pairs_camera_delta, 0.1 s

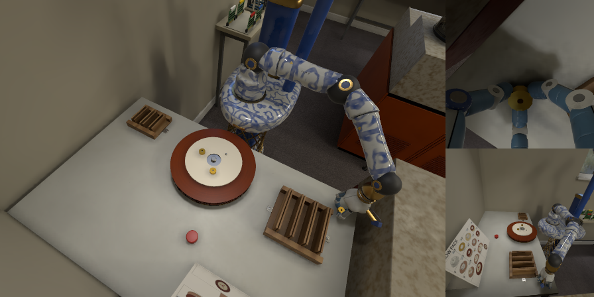R 480 249 846, -8 57 82, -98 -18 3, 20, tips 0 -17 145, 16 9 145, -16 9 145. Base. Camera 810, 8 -56 -82

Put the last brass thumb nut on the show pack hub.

position x=+0 y=-1 z=-2 grip=-15 thumb thumb_x=+0 thumb_y=+23 thumb_z=-13 index index_x=-29 index_y=-16 index_z=-20 middle middle_x=+28 middle_y=-16 middle_z=-20 | base forward=+0 left=+0 turn_left=+0.0
